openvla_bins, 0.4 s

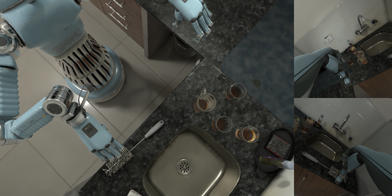R -132 148 743, 1 18 98, 67 73 -14, 73, tips 16 41 128, 25 131 127, 6 131 127, -11 132 122, -27 134 106. L 136 -232 703, 0 24 97, -78 -60 15, 73, tips 16 -41 128, 25 -131 127, 6 -131 127, -11 -132 122, -27 -134 106. Camera 1790, -1 -18 -98

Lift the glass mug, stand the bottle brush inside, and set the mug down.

146 127 141 128 129 128 111 128 139 128 128 121 128 128 121 128 128 121 128 128 121 128 145 165 137 103 118 77 105 128 117 128 128 135 128 128 135 128 128 135 128 128 136 128
